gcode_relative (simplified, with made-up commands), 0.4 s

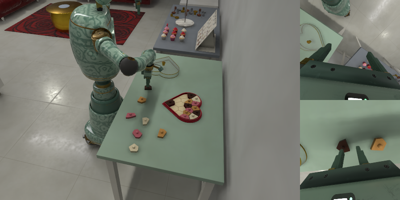R 327 -288 938, -1 -1 -100, -27 -96 1, 37. L 334 300 1219, 0 0 -100, 0 100 0, 110. Base. Camera 149 -1448 1842, 12 73 -67, 99 -16 1

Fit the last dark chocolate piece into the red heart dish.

T1 G91 G1 X3.4 Y18.1 Z-5.9 A0.1 B0.2 C3.5 S37.5
